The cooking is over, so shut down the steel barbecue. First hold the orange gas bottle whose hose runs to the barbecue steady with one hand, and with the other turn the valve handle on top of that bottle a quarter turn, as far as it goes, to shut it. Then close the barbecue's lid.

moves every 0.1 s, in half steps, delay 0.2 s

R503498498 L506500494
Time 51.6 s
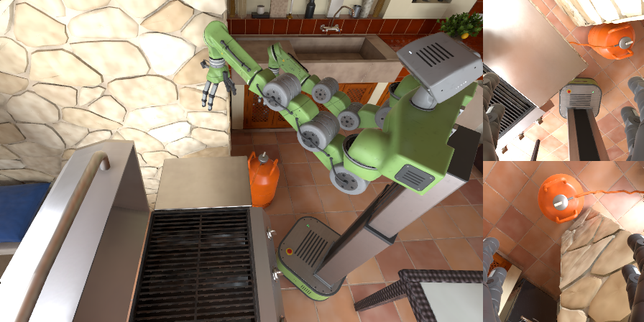C550 R543687535500600500434500425126t518426647i518574647m482574647r482426647e599644485 L477640462500600500566500575126t518574647i518426647m482426647r482574647e533600412

hold
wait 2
Le494516506
Rt500502500i500498500m500498500r500502500 L507502496t500498500i500502500m500502500r500498500e493524507
R503502498500496500500t500508500i500492500m500492500r500508500 L513510498501502502500t500492500i500508500m500508500r500492500
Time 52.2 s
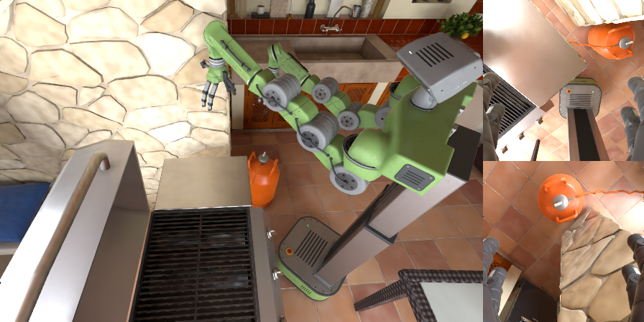C550 R543687535500600500434500425126t518426647i518574647m482574647r482426647e599644485 L477640462500600500566500575126t518574647i518426647m482426647r482574647e532601412

R503506498500492500500t500512500i500488500m500488500r500512500 L520518501502504503500t500488500i500512500m500512500r500488500
R505508497500490500500t500510500i500489500m500489500r500511500 L524522501503504505500t500489500i500511500m500511500r500489500
R505502497500490500500t500508499i500490499m500490499r500510499e501500502 L526520500503504505500t500492500i500511500m500511500r500489500e529432486
R507506496501486502500t500506500i500489500m500489500r500511500 L535526506507506507500t500495500i500511500m500511500r500489500
R508520497500478500500t500505500i500489500m500489500r500511500 L545550511509510511500t500495500i500511500m500511500r500489500e508698519
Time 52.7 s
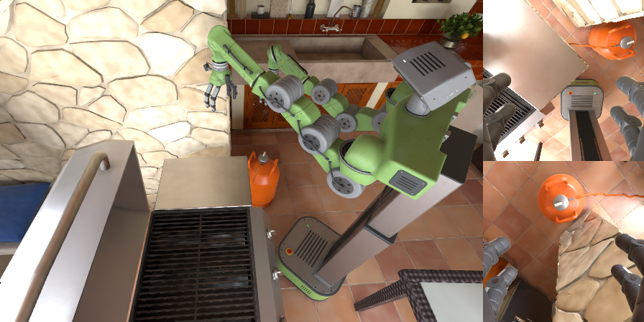C550 R543688536500600500438500422105t518439647i518560647m482560647r482440647e599646485 L479644463498600501568501573105t518561647i518439647m482439647r482561647e536601411

R506530501500472500500t500506500i500488500m500488500r500512500 L558566515515512516500t500494500i500511500m500511500r500489500
R502526503500466500500t500507500i500489500m500489500r500511500 L576590525521518522500t500493500i500511500m500511500r500489500
R504532499500464500500t500508500i500488500m500488500r500512500 L607628533526526529500t500492500i500511500m500511500r500489500
R506530498500462500500t500509500i500488500m500488500r500512500 L638660543530532535500t500492500i500505500m500505500r500495500
R508532497501462502500t500509500i500488500m500488500r500512500 L669696554537540543500t500491500i500505500m500505500r500495500
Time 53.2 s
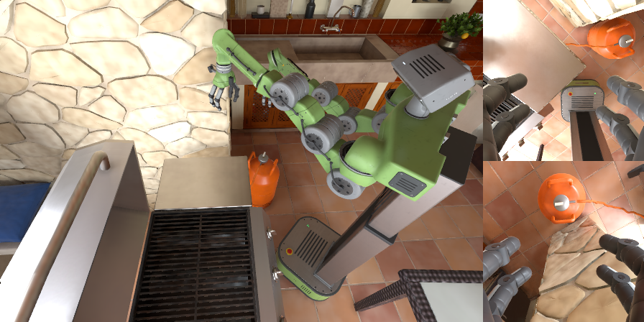C550 R544695536500600500462500408075t518451647i518541647m482541647r482459647e600649485 L482647465498600501570501571075t518549647i518458647m482458647r482542647e539599411

R509532499501462502500t500509500i500495500m500495500r500505500 L697730567542548549500t500491500i500504500m500504500r500496500
R508532502500462500500t500510500i500495500m500495500r500505500 L710744566550550555500t500496500i500501500m500501500r500499500
R508534505500462500500t500512500i500496500m500496500r500504500 L694726538565544563500t500492499i500516497m500516497r500484497
R508534502500462500500t500503500i500493499m500493499r500507499 L671714506578536568500t500498500i500502500m500502500r500498500
R509532499500462500500t500515496i500475492m500475492r500525492 L637712465589526571500t500493499i500508499m500508499r500492499
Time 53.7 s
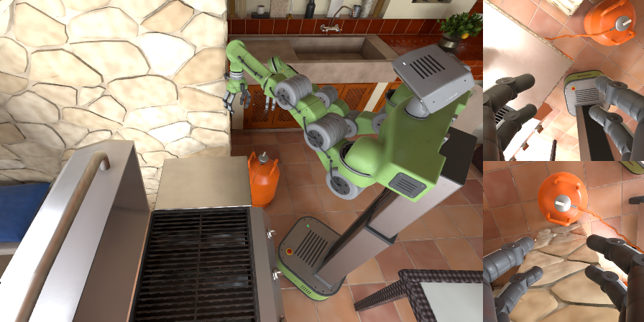C550 R545704537500600500497500400047t518467647i518530647m482530647r482470647e602655485 L503667483500600493585503553056t518538647i518466646m482466646r482534646e548606423

R505524497501462502500t500504500i500499500m500499500r500501500 L612706441602522572500t500500501i500494501m500494501r500506501
R504526495502462499500i500507502m500507502r500493502 L614728433607524573500t500501500
R505530497502462499500i500512503m500512503r500488503 L616744429614526576500
R504532499500462500500 L617760426620526577500
R506532501500462500500 L616778422628528579500
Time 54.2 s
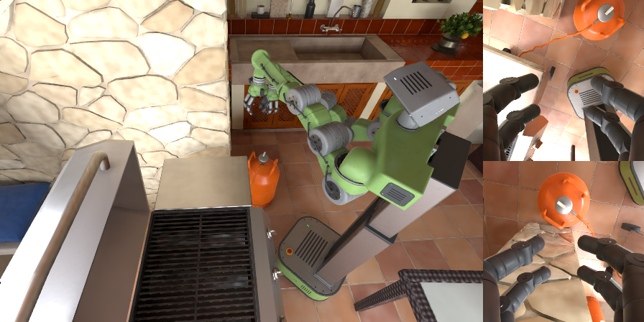C550 R546712537500600500529500404036t518473647i518525646m482525646r482475646e602661485 L522680495496600493592506539054t518535647i518466647m482466647r482534647e557617428

R506530501500464500500 L617792416633530580500
R506530498500464500500 L616808410639530581500
R501498494500500500500e495504503 L501498494500500500500e497516502
Re497482502
hold
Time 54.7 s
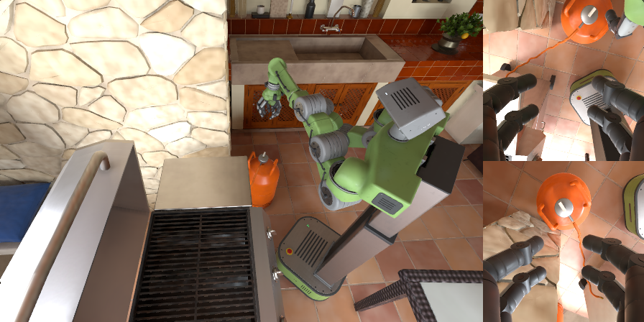C550 R547720538500600499554499416039t518473647i518528646m482528646r482472646e602671485 L537691503492600495596509527055t518536647i518465647m482465647r482535647e566630432

hold
hold
hold
hold
L499502496
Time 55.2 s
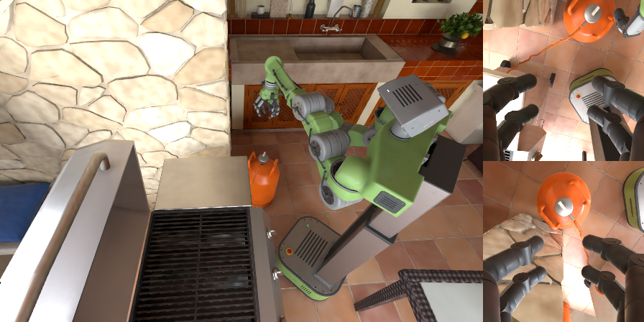C550 R547719538500600500551500414039t518473647i518528646m482528646r482472646e602669485 L534689502493600495595508529056t518536647i518465647m482465647r482535647e565628432

L496504498
L492508503503500501500
R501498497 L491512508
L490518511501502502500
L487520513
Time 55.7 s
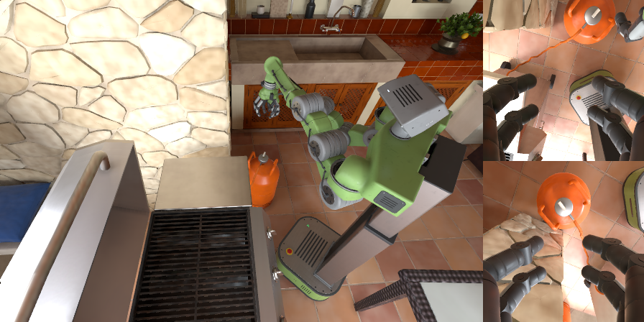C550 R547718537500600500551500414039t518473647i518528646m482528646r482472646e602669485 L533690504493600496595508529056t518536647i518465647m482465647r482535647e564631433

L484524513502502503500
L483528511504502502500
L485532510504502502500
L484536508505504504500
L483540506
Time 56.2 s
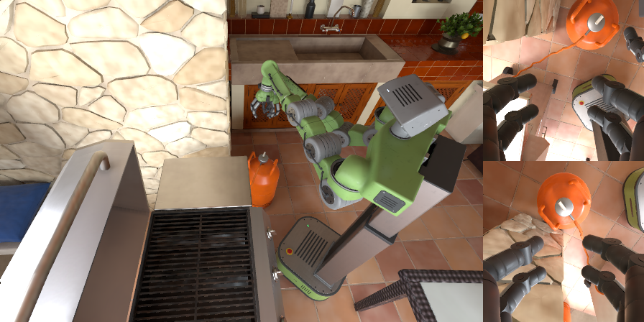C550 R547718538500600500551500414039t518473647i518528646m482528646r482472646e602669485 L529697509491600497596509527056t518536647i518465647m482465647r482535647e562642438

L484540501505502504500
L485546495503502505500
L487542492505502504500
L488546486505504504500e496476491
L491542482505504504500
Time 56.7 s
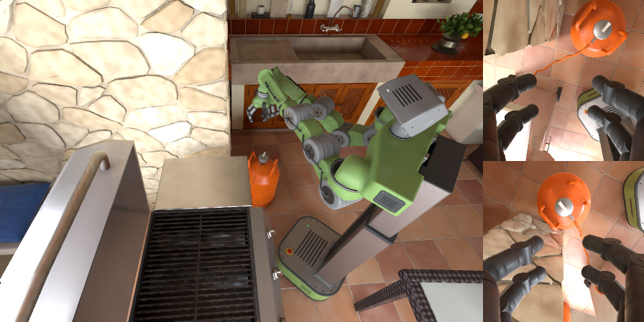C550 R547718538500600500551500414039t518473647i518528646m482528646r482472646e602669485 L524709510488599500596512525056t518536647i518465647m482465647r482535647e560644437

Re497502502 L494542476505502504500e501684480
Re497496502 L496540472505502504500
Re498490501 L496542462508502505500
Re498494501 L504546452512502504500
Re498494501 L510534446519504507500
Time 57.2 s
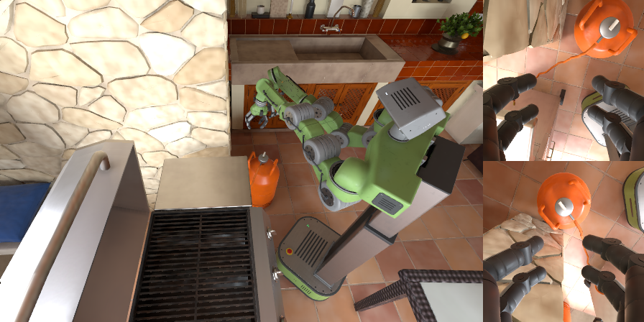C550 R547718538500600500551500414039t518473647i518528646m482528646r482472646e602670485 L522719506487599499596513523056t518536647i518465647m482465647r482535647e560643436

Re498494501 L513548429519504507500
Re498494501 L515554414522504507500
Re498494501 L520560399524506508500
Re498494501 L524562387527506509500
Re498494501 L527564373
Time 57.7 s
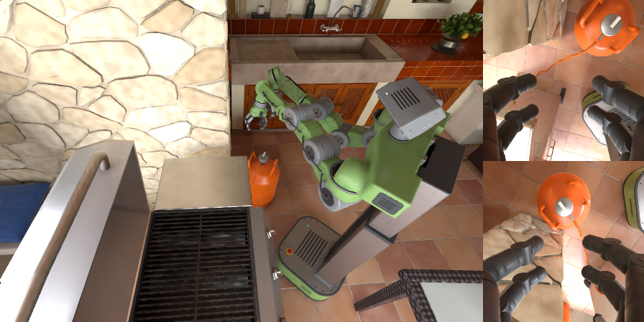C550 R547718538500600500551500414039t518473647i518528646m482528646r482472646e602670485 L522719507487599499596513523056t518536647i518465647m482465647r482535647e559644436

Re498494501 L532566362530506509500
Re498494501 L534566351532506508500
Re498494501 L537566344533506510500
Re498494501 L538566339
Re498494501 L540566335
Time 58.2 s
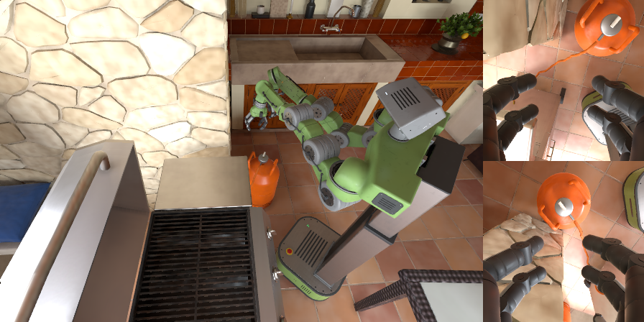C550 R547718538500600500551500414039t518473647i518528646m482528646r482472646e602670485 L522719507487599499596513523056t518536647i518465647m482465647r482535647e559644436

Re498494501
Re498494501
Re498494501
Re498494501
Re498494501
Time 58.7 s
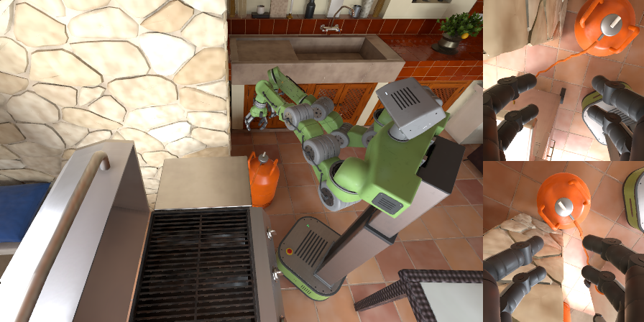C550 R547718538500600500551500414039t518473647i518528646m482528646r482472646e602670485 L522719507487599499596513523056t518536647i518465647m482465647r482535647e559644436

Re498494501
Re498494501
Re498494501
Re498494501
Re498494501
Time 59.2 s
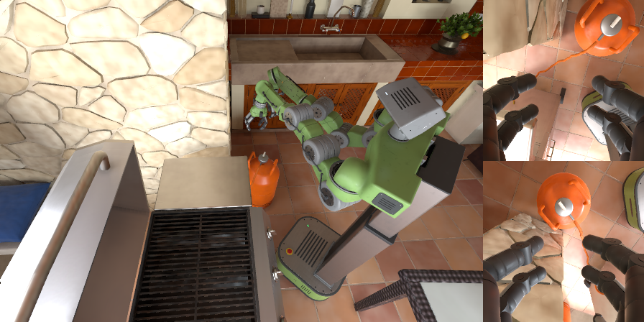C550 R547718538500600500551500414039t518473647i518528646m482528646r482472646e602670485 L522719507487599499596513523056t518536647i518465647m482465647r482535647e559644436

L501498494500500500500
hold
hold
hold
hold
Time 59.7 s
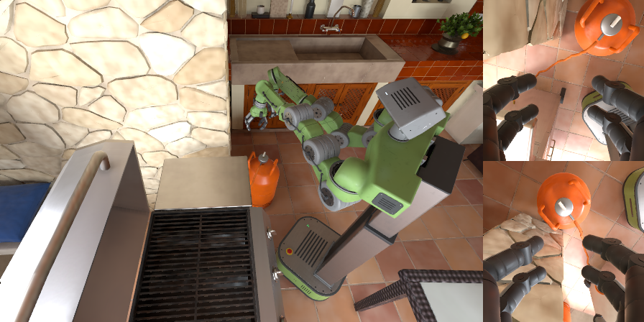C550 R547718538500600500551500414039t518473647i518528646m482528646r482472646e602670485 L522719507487599499596513523056t518536647i518465647m482465647r482535647e559644436

L493490504
L486482512
L483484511
L487488506
L496492501
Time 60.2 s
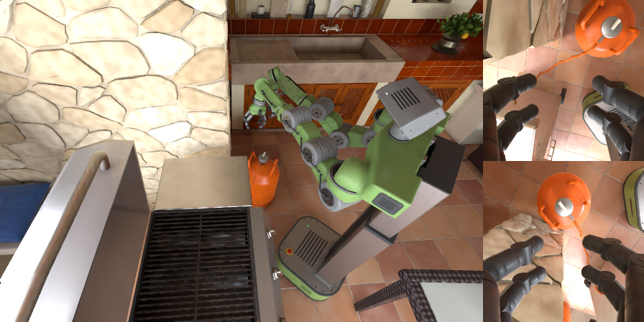C550 R547718538500600500551500414039t518473647i518528646m482528646r482472646e602670485 L520717509487599499596513523056t518536647i518465647m482465647r482535647e559648437

hold
hold
hold
L502500492
hold
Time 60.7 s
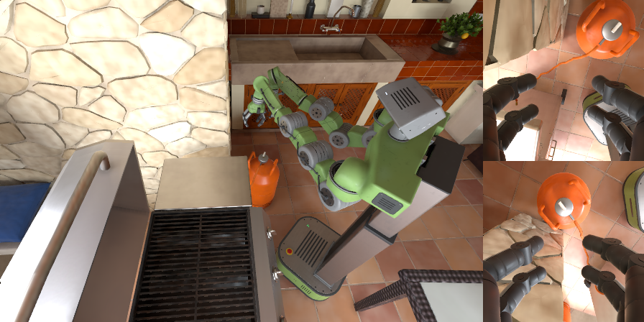C550 R547718538500600500551500414039t518473647i518528646m482528646r482472646e602670485 L518715510487599499596513523056t518536647i518465647m482465647r482535647e557657439

hold
hold
L502498492e498526501
Le496532501
hold
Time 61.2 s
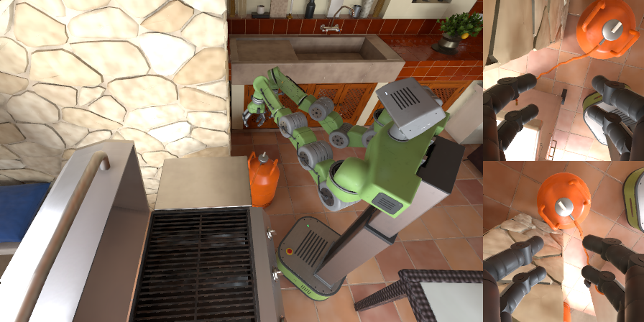C550 R547718538500600500551500414039t518473647i518528646m482528646r482472646e602670485 L518715510487599499596513523056t518536647i518465647m482465647r482535647e557659439

hold
hold
hold
hold
Le499512498
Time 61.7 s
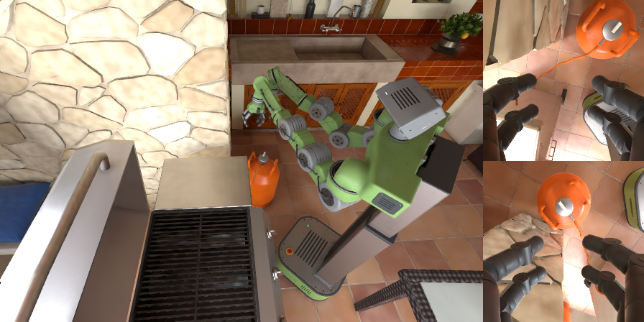C550 R547718538500600500551500414039t518473647i518528646m482528646r482472646e602670485 L518715510487599499596513523056t518536647i518465647m482465647r482535647e557661440

hold
hold
hold
R502504496500496500500 L505498485503502501500
R502512496500494500500 L511498476505502504500
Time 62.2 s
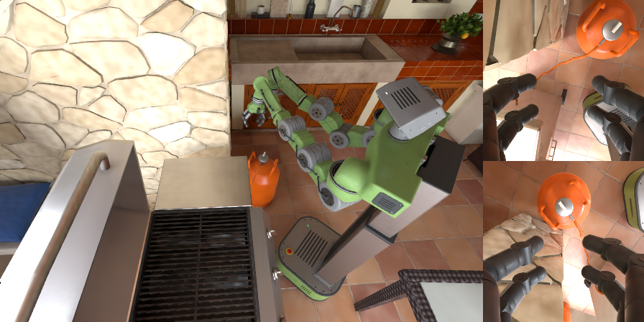C550 R547719538500600500551500414039t518473647i518528646m482528646r482472646e602670485 L518716510487599499596513523056t518536647i518465647m482465647r482535647e557663440

R501520497500492500500e496524505 L515508469508502505500
R502524496500490500500e496532505 L522514464510504505500
R504530495500488500500 L529522457510506505500
R503532498503484501500e498538501 L538534456514508507500
R503540498501482502500 L549558454519510511500
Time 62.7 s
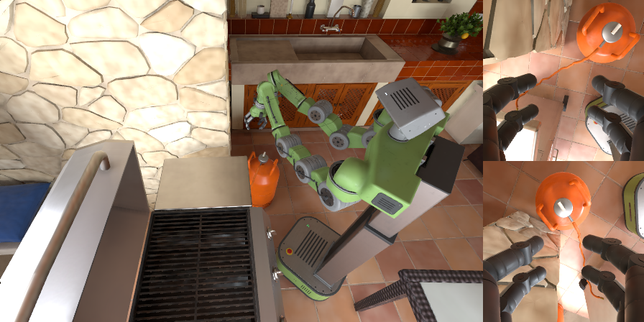C550 R547724538500600499558499418039t518473647i518528646m482528646r482472646e602676485 L522718505482598508597515521056t518536647i518465647m482465647r482535647e559692436

R503542498500482500500 L556574461522510512500
R503544498500482500500 L555580474522510512500
R502546499500482500500 L555586486521510510500
R503546498501482502500 L555588493522510512500
R503544498501482502500 L555588497522510512500
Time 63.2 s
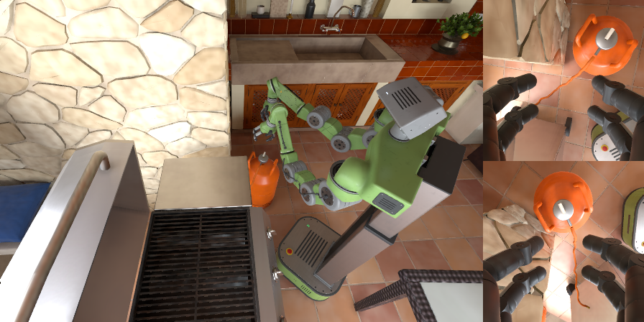C550 R547736538500600499571499429039t518473647i518528646m482528646r482472646e603685485 L535736497474592529596522516056t518536647i518465647m482465647r482535647e571723419

R503544498503482501500 L555588500522510512500
R503544498502480499500 L556586502522510512500
R502546496500480500500 L555586504525512512500
R502544499500482500500 L557586506525512512500
R503544498501482502500 L558584508525510512500
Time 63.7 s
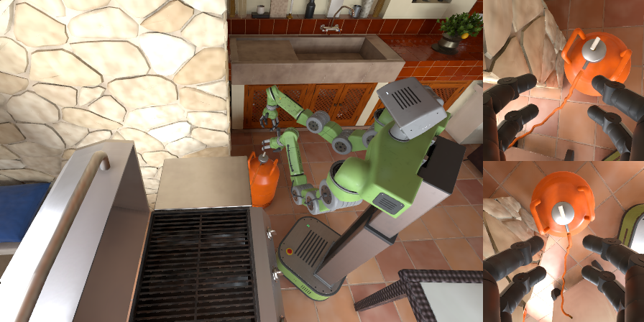C550 R548749538500600500582500443039t518473647i518528646m482528646r482472646e604692485 L550760499468581550595530512056t518536647i518465647m482465647r482535647e583743399

R503544498501482502500 L558584508525510512500
R503544498500482500500 L560584508525512512500
R502540499500482500500 L558578508524512511500
R502536499501484502500 L552568507521510510500
R502528499501486502500 L542554506517508508500
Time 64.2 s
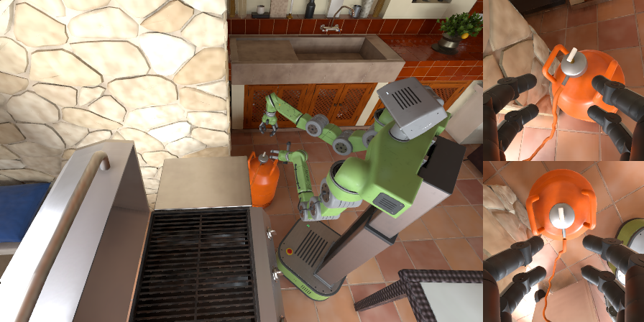C550 R548761538501600499590499457039t518473647i518528646m482528646r482472646e604698485 L565781502466565568592538511056t518536647i518465647m482465647r482535647e589750383

R503522498500490500500 L532540505512506507500
R502512499 L520526501508504505500
Re502520499 L509510499e501494494
R501498497
L501498497
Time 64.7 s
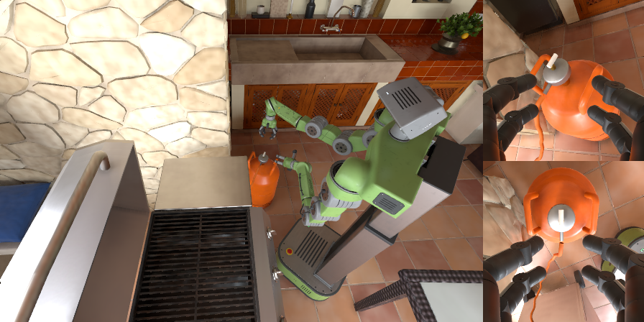C550 R549766539500600499593500464039t518473647i518528646m482528646r482472646e604700485 L572791504466556575591541511056t518536647i518465647m482465647r482535647e591751379

hold
hold
hold
hold
R502496496 L499496498
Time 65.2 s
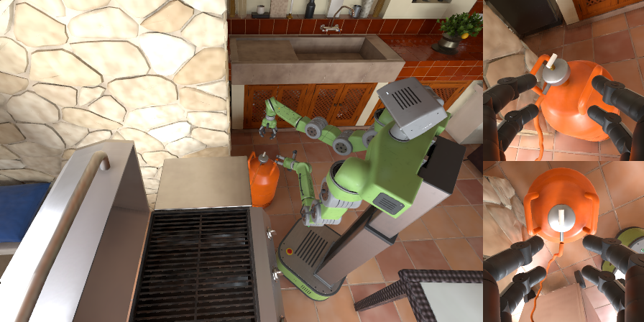C550 R549766538500600500593500464039t518473647i518528646m482528646r482472646e604701485 L572791503466556575591541510056t518536647i518465647m482465647r482535647e591750379

Le499490498
hold
hold
hold
hold
